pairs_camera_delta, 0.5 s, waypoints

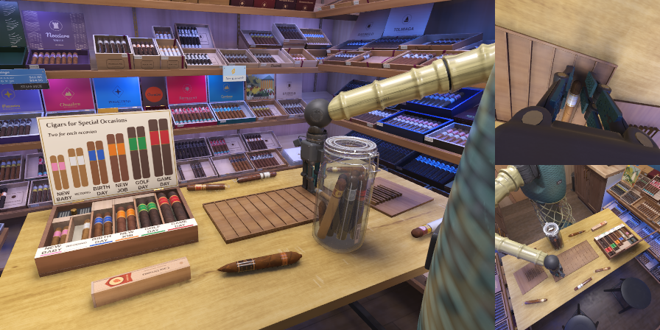R 212 62 985, 0 93 35, 91 -15 39, 23. Base. Camera 1189, 1 -93 -36

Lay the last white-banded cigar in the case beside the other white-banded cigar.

position x=+0 y=+0 z=+0 rotation rx=+0.1 ry=+0.0 rz=+0.1 grip=-10 | base forward=+0 left=+0 turn_left=+0.0
